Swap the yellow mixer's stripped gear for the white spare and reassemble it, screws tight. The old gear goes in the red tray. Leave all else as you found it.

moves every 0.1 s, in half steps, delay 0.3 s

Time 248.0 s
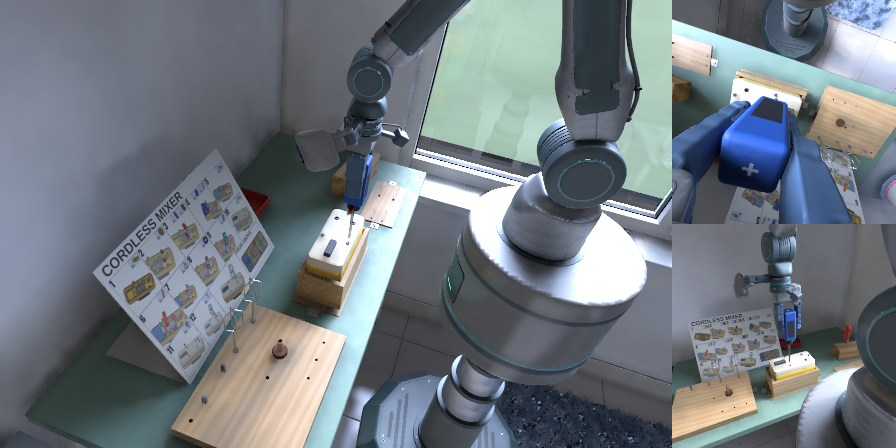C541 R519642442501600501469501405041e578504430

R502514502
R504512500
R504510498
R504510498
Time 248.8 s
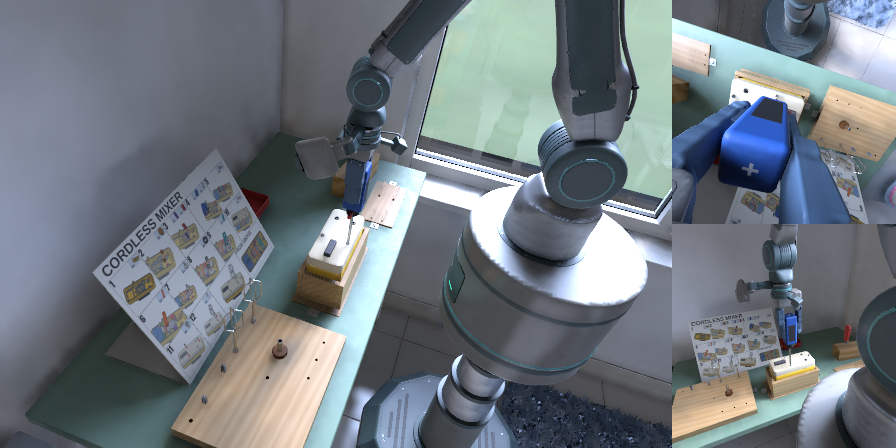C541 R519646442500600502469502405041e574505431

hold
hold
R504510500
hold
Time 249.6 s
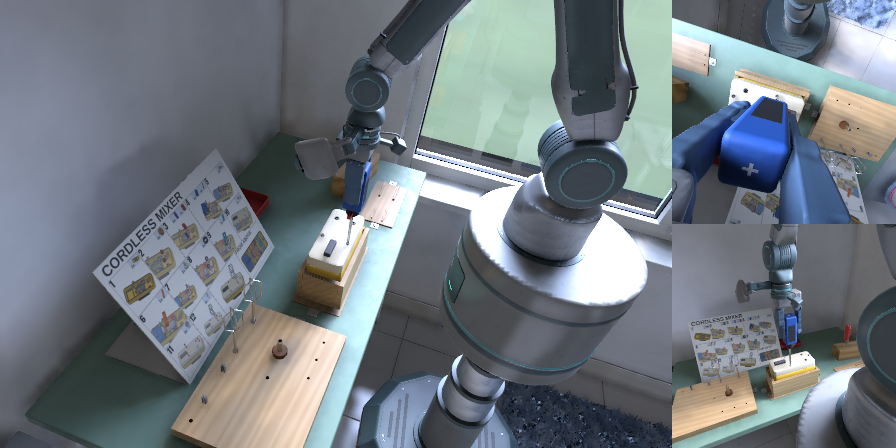C541 R519647442501600502469502405041e574505431

R506510500
R506510500
hold
R504510500
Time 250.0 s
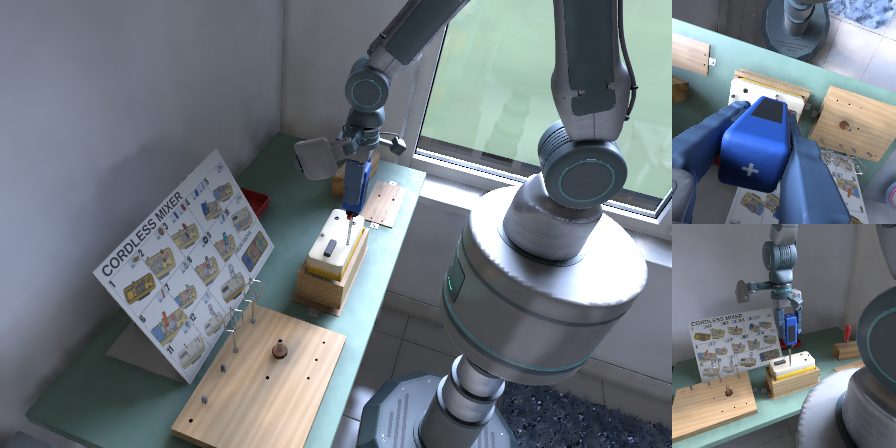C541 R519647442501600502469502405041e574505431

hold
R504510500
hold
hold
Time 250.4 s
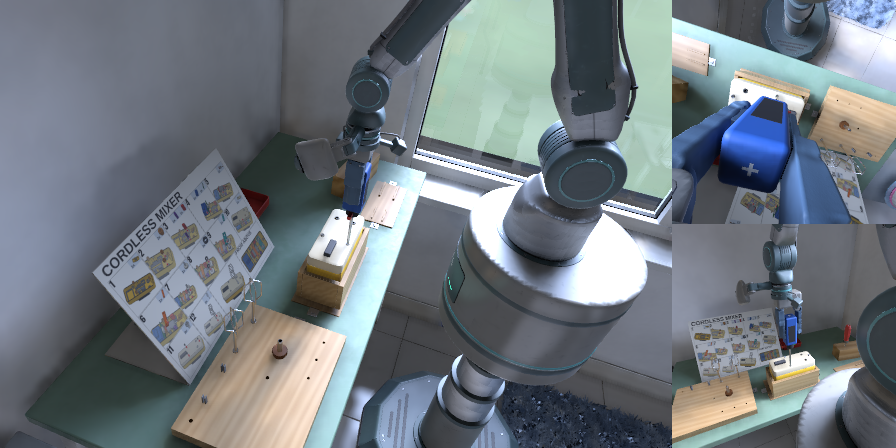C541 R519647442500600502469502405041e574506431

R504512500
hold
hold
hold
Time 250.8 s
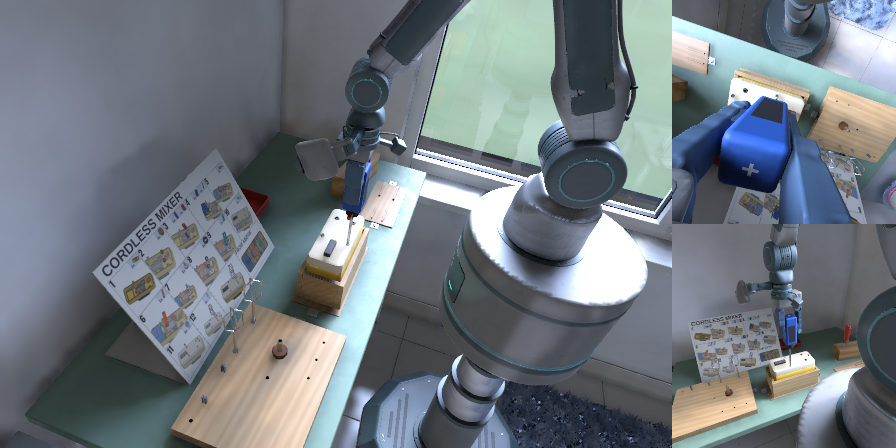C541 R519647443501600501470501405041e574506431

hold
hold
hold
hold
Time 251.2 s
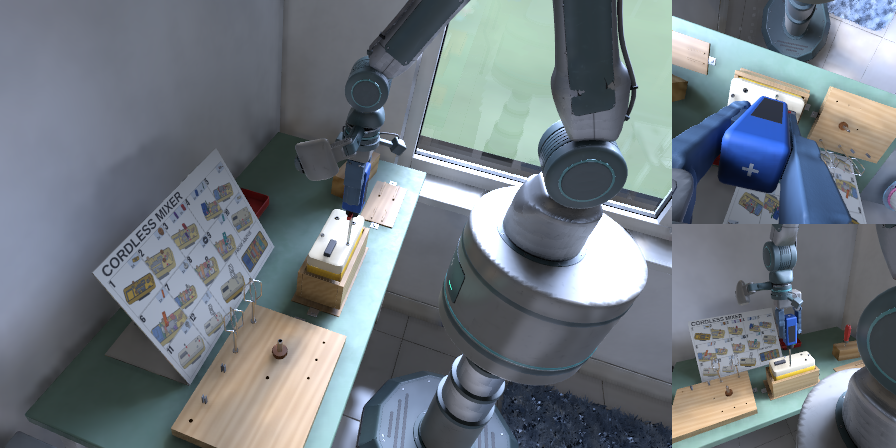C541 R519647442501600501470502405041e574506431

hold
R506502500
R506496500500502500500
R506492500500498500500
R506490500500494500500
R506488500500492500500
R504486500500492498500
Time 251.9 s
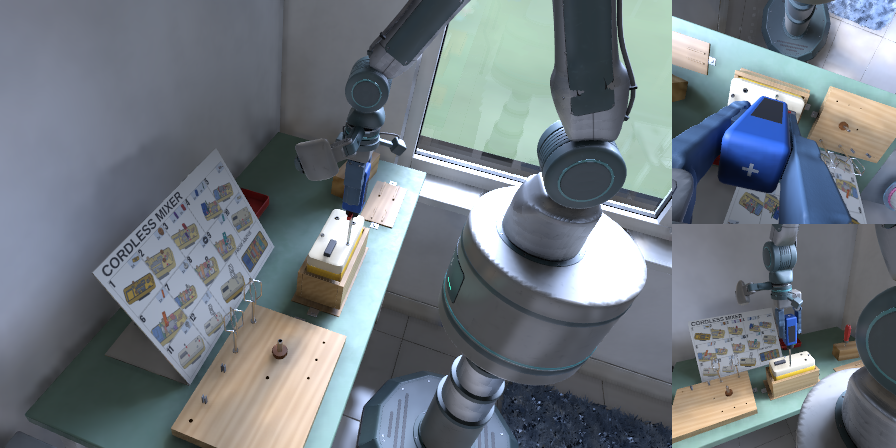C541 R519647442500600501470501405041e575505431

R502482498
R502476500500500500500
R502482500
hold
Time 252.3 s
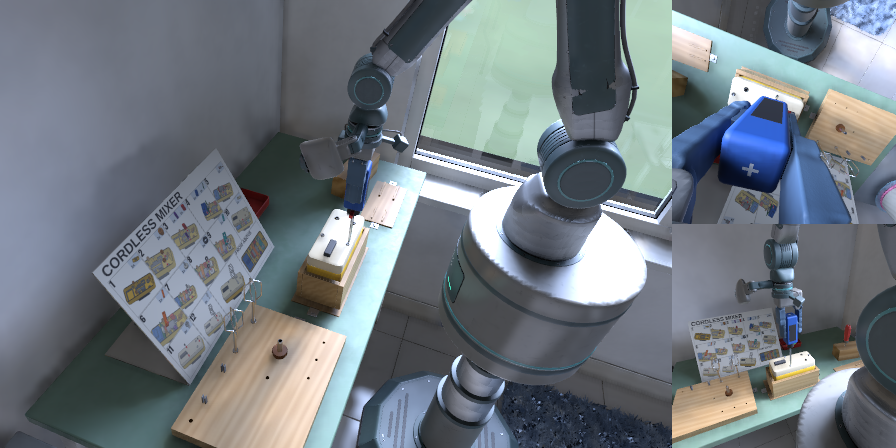C541 R520645442501600501475501403041e576505430

hold
hold
hold
R490492504502502500500
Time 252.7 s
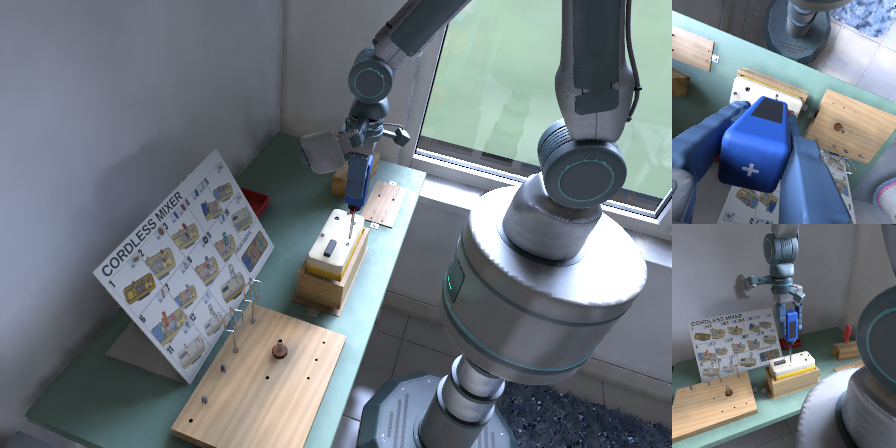C541 R520643442501600501475501403041e578504430

R474490509502504500500
R452492517500506500500
R438496521500506500500
R444502519500506500500
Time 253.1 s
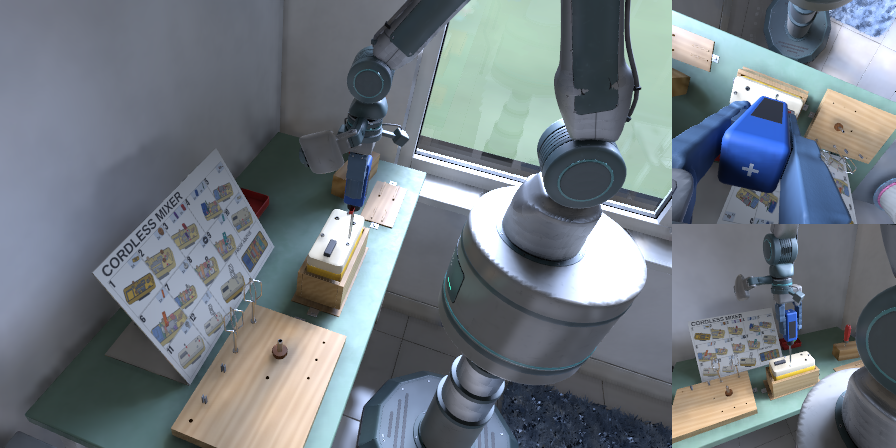C541 R518642443501600501474502403041e576504430

R464506515500504502500
R484512508
R498516502502502502500
R502518498
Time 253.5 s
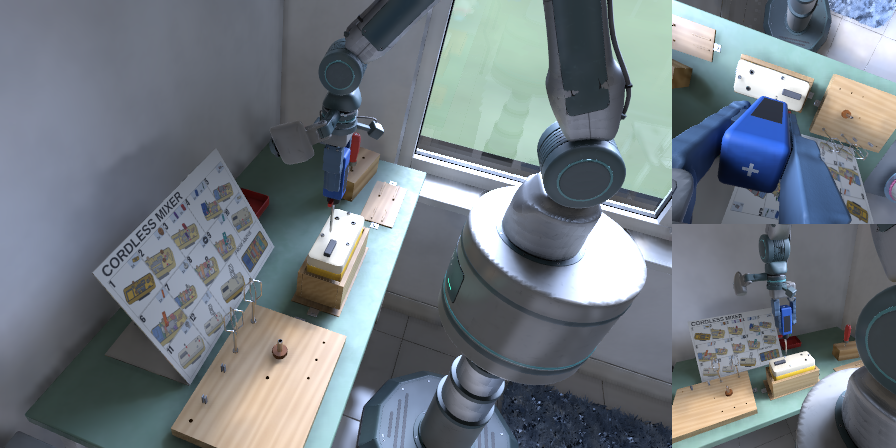C541 R506643447502600501470501405041e568508433

R502514498
R504512500
hold
hold
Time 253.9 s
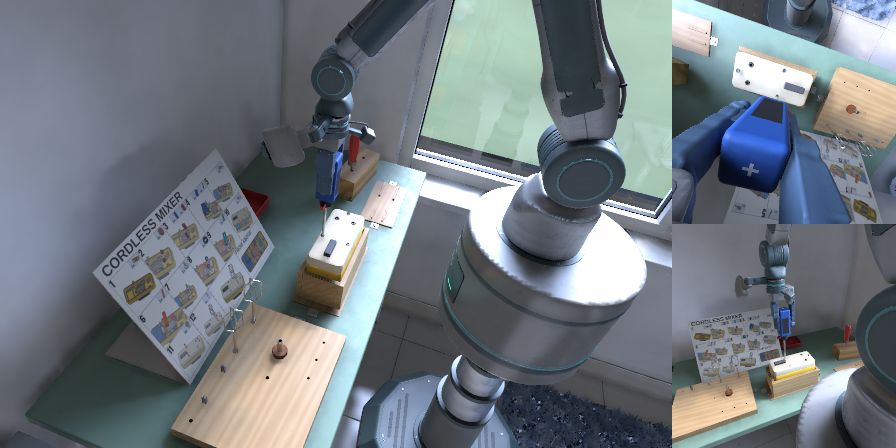C541 R505646447500600501469501405041e566510433

hold
hold
hold
hold
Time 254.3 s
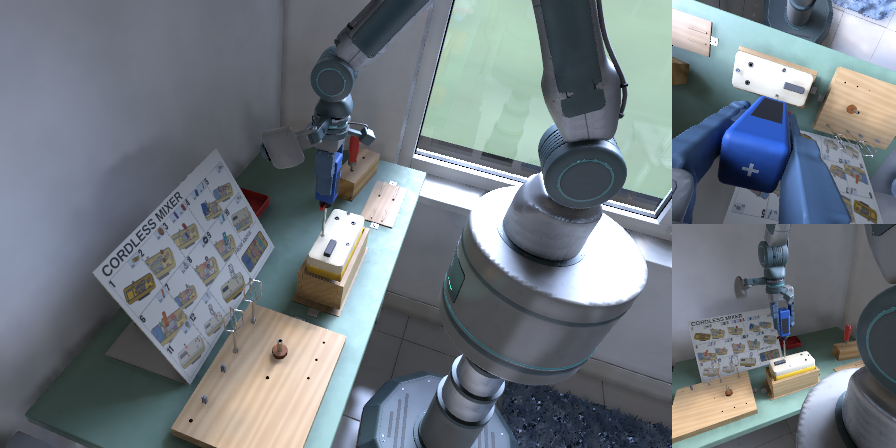C541 R505646447501600501469501405041e565510433

hold
R506512502
hold
hold
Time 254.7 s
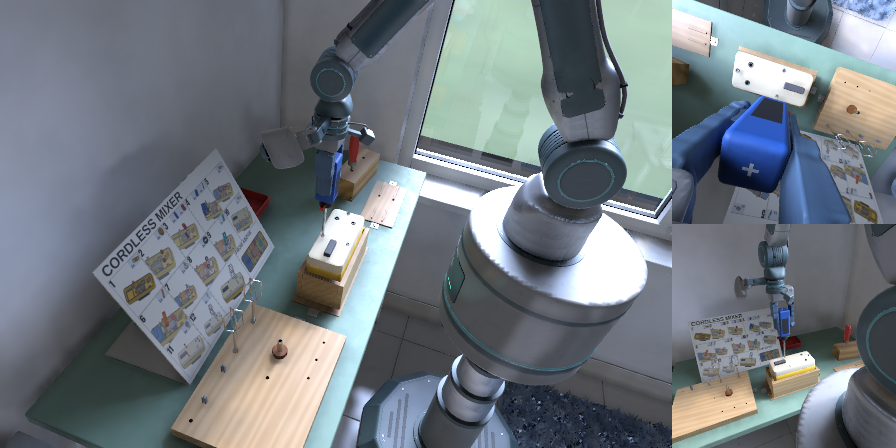C541 R505646447501600501469501405041e565510433

hold
hold
hold
hold
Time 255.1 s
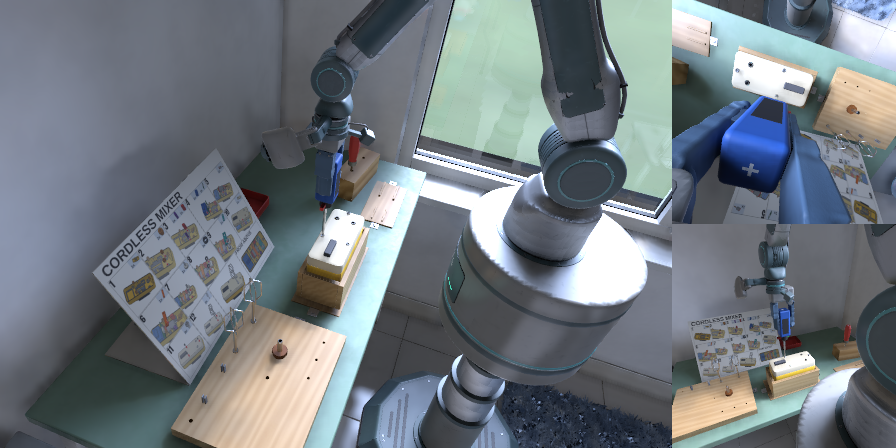C541 R505646447500600501469501405041e565510434

R504512502
hold
hold
hold
